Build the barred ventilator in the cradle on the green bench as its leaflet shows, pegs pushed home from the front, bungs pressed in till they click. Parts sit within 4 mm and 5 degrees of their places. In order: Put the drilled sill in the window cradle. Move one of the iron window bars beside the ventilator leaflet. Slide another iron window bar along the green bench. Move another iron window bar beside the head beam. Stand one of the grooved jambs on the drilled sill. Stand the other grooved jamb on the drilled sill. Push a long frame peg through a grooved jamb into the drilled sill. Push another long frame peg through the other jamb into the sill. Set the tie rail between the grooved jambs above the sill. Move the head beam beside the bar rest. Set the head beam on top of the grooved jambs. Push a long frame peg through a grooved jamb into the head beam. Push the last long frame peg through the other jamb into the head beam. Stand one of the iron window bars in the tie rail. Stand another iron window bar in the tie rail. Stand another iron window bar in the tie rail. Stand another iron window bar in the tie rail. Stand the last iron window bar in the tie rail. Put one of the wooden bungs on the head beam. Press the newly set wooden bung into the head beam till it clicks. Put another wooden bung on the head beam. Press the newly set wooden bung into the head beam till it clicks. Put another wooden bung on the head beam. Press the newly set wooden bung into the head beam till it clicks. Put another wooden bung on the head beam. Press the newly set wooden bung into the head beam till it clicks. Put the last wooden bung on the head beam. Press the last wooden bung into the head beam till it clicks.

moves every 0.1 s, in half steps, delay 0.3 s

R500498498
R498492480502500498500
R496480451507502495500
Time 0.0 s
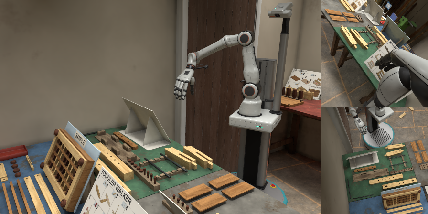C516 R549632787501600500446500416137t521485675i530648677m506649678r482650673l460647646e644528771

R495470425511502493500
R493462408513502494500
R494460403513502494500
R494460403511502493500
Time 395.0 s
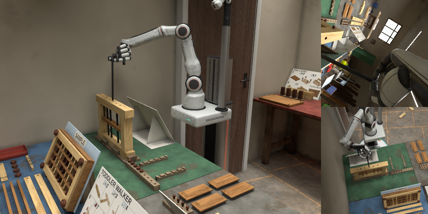C516 R424557710438516424577499437000t525553655i527578657m509564589r485561579l469560572e537515763

R502500500
R504500500
hold
R504500500
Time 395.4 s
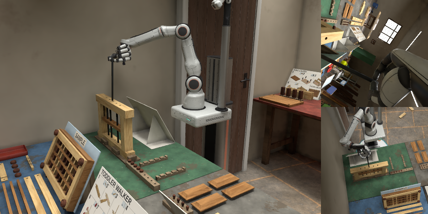C516 R424557710438516423577499437000t525553655i527578657m509564589r485561579l469560572e536515763

hold
R502500500
R502502500
R502506500
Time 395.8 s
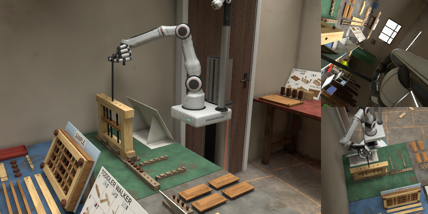C516 R424558710438516423577500437000t525553655i527578657m509564589r485561579l469560572e537515763

R502506500
R502498500
hold
hold
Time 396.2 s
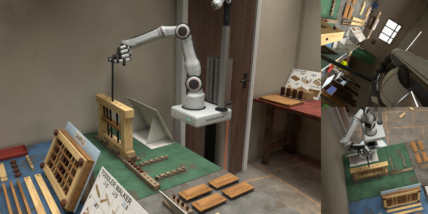C516 R424558710438516423577500437000t524553655i526578657m509564589r485561579l469560572e536515763

hold
hold
Rt501507497i501492495
hold
R502496500
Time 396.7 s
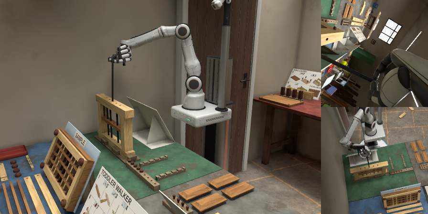C516 R424559710438516423577499437000t524553655i526578657m509564589r485561579l469560572e536515763

hold
R502494500
R502494500
R502494500
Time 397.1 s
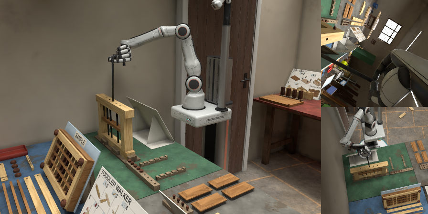C516 R424558710438516424577500437000t524553655i526578657m509564589r485561579l469560572e536515763

hold
R502494500
hold
hold
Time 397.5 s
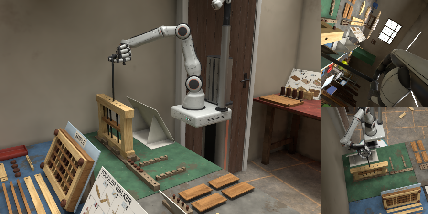C516 R424558710438516424577499437000t525552655i526578656m509564589r485561579l469560572e537515763

hold
R502498502
R500498504
R499498506
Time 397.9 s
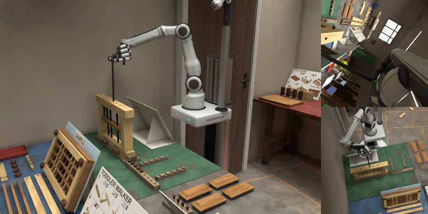C516 R424557710438516423577500437000t525552655i526578656m509564589r485561579l469560572e537515763

R499498508
R499498508
R499498506
R497498506
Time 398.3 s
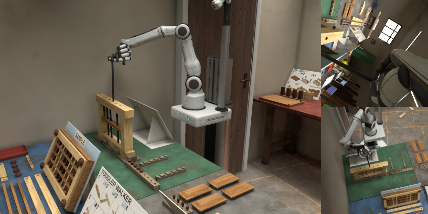C516 R424557711438516423577499437000t525552655i526578656m509564589r485561579l469560572e536515763

hold
R500498504
hold
hold
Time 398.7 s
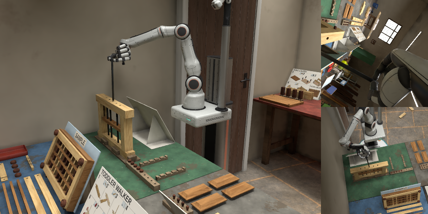C516 R423557712438516423578500437000t525552655i526578656m509564589r485561579l469560572e535516764

hold
hold
R502500498
hold
R502500500
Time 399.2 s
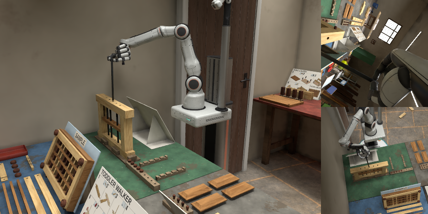C516 R423557713438516423577500437000t525552655i526578656m509564589r485561579l469560572e535516764

R502500500
hold
R502500500
R502500500
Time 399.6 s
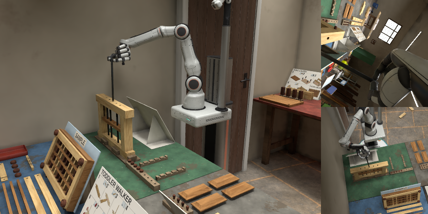C516 R423558712438516423577500437000t525552655i526578656m509564589r485561579l469560572e535516764

R502502500
R502504500
R502506500
R504506500
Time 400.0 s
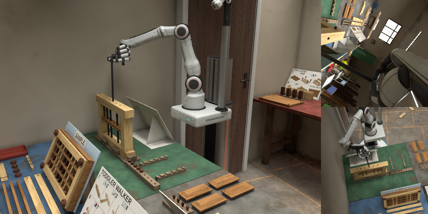C516 R423558712438516423577499437000t525552655i526578656m509564589r485561579l469560572e535516764

R504504500
R502502500
hold
R502498500
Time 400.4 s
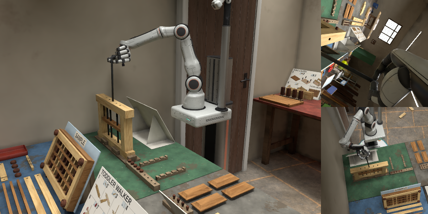C516 R423560712438516423578499437000t525552655i526578656m509564589r485561579l469560572e534516764

hold
R501506492504498498500t500506497i501493496
R498520480510500497500t500505498i501494497
R497540475510500499500
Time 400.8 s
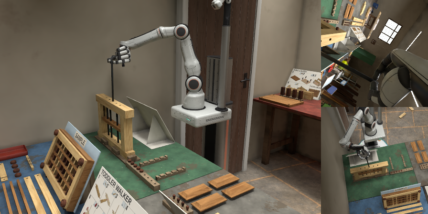C516 R423560712438516423577499437000t525552655i526578656m509564589r485561579l469560572e534516764

R502556486t500504498i501495497
R502572498
R502584502t500503499
R502584502i501496498l500500501
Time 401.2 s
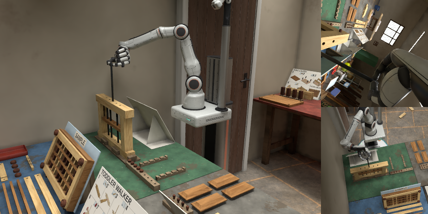C516 R422565709438521424578502437000t525552655i526578657m509564589r485561579l469560572e533516763

R504578502
R504564500m500500501r500500501l501499501
R504556500
R502556500
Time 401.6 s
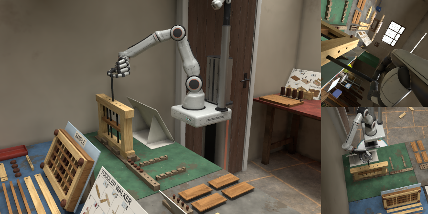C516 R422583708438520424578502438000t525552655i526578656m509564589r485561579l469560572e527518764

R502566500m500500501r500499500
R502572500
R504570500l501500501
R502558500
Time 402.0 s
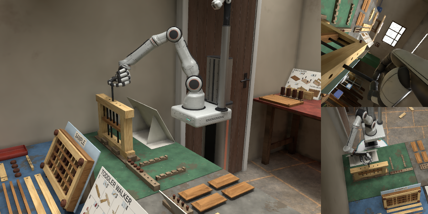C516 R423597708438520424578502437000t525552655i526578657m509564590r485561580l469559573e521521765

R502550498
R500538498
R502526498
R502512498
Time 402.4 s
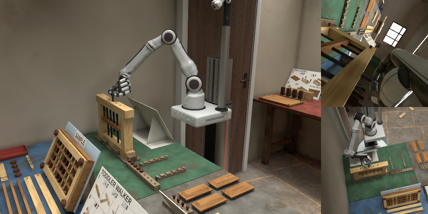C516 R423612708438520424578502437000t525552655i526578656m509564591r486560581l469559574e513525766

R502504498
hold
hold
hold
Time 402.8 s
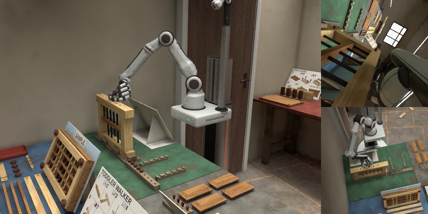C516 R423619708438520424578502437000t525552655i526578656m509564591r486560581l469559574e509527766

Rt500502499i500498499
R502500498t500501500i500499500l500500501
Rt500499500i500501500l500500501
Rt500498500i500502500l501500500
Rt500497500i500503500l501500500
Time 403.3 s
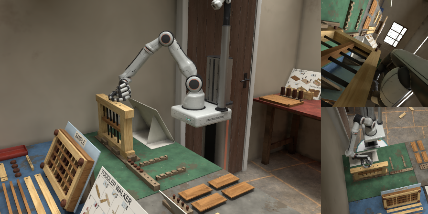C516 R423619708438521424578502437000t525552655i526578656m509564591r486560581l469559574e509527766

R502492500t500497500i500503500
R507466507500500498500t500493500i499511500m500499505r500499502l500499502
R513438508t499491500i498512500m500499508r500499505
R515430476499504490500t499494500m499500509r500499505l501497505
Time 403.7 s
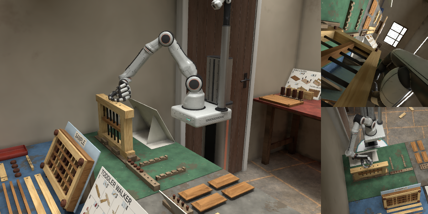C516 R423619708438521424578502437001t525549655i526580656m509564591r486560581l469559574e509527766

R512440435496506481500m499499508r500496506l501497505
R509458408495508473500m500499506r500497505l501499503
R510474402495510471500m500500503r500498504l501500502
R511484409494512469500m500500502r500500503l501500502
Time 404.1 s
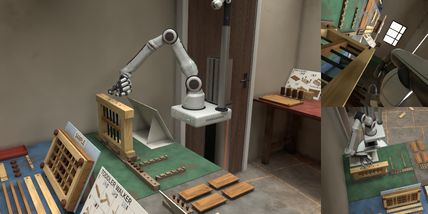C516 R424609707438523425577499436016t524541655i525592656m509563599r486559585l469557577e517523765

R514490421494514469500l501500503
R514492435496516469500r500501502
R513492445495518471500r500501502l500500502
R514492453495520471500
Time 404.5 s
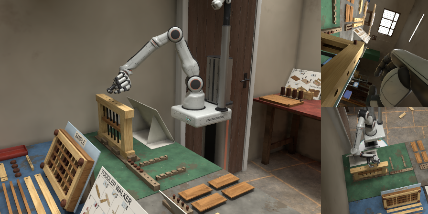C516 R426603687439535429569481431016t524540655i524593657m509562604r486556591l470555581e523520758

R515494456495520471500l500500501
R517492458493520473500
R521494458493522473500
R528492455493524473500
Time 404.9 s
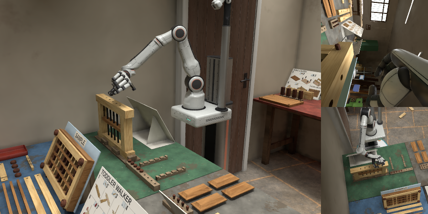C516 R428602674439548437553465423016t524540655i524593657m509562605r486557594l470555584e529518755

R534494454495522475500
R542496451495522475500
R549498446493524473500
R553506446493524475500
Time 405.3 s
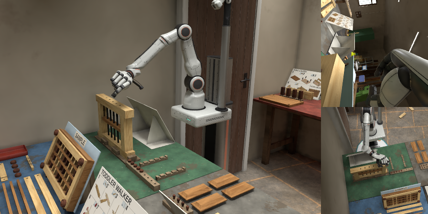C516 R433601663441560446527452417016t524540655i524593657m509562605r486557594l470555584e539515753

R553516446493524475500
R550528450495524475500
R546540451497524473500
R538558454499522474500
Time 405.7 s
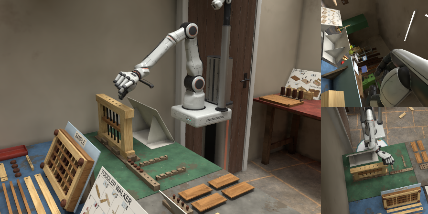C516 R442602653444568453505446416016t524540655i524593657m509562605r486557594l470555584e545514753

R532572455501522474500
R525582461503524476500
R524590467505524474500
R519596474507524477500
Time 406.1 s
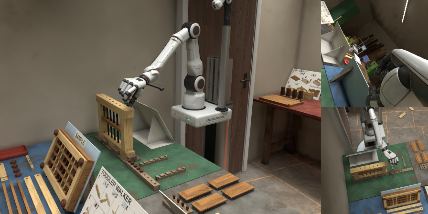C516 R452611642451578461479446419016t524540655i524593657m509562605r486557594l470555584e547514751

R515598478507524477500
R514598484509526477500
R509594489509526479500
R506592497506528481500
